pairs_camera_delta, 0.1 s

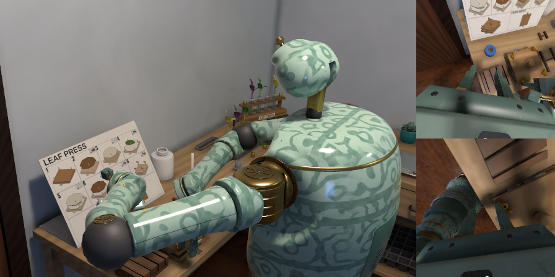R -62 328 1384, -4 91 42, -65 -35 68, 42. L -249 221 1261, -29 49 82, 90 -15 40, 42. Base. Camera 1759, 4 -91 -42

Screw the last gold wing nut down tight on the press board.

R: position x=-17 y=+3 z=-10 rotation rx=-0.2 ry=-0.2 rz=+0.0 grip=-1 | L: position x=-1 y=+1 z=-1 rotation rx=+0.1 ry=+0.0 rz=+0.0 | base forward=+0 left=+0 turn_left=+0.0
